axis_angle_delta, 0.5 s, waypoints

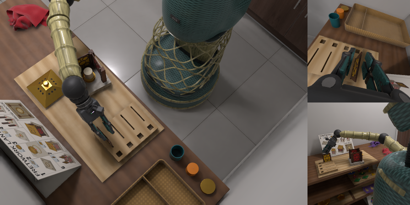R 868 168 149, 7 68 -73, 99 -11 -1, 30. Camera 1115 534 1506, -32 -21 -92, -65 76 6

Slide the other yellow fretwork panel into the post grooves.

position: 0.0 0.3 -2.8
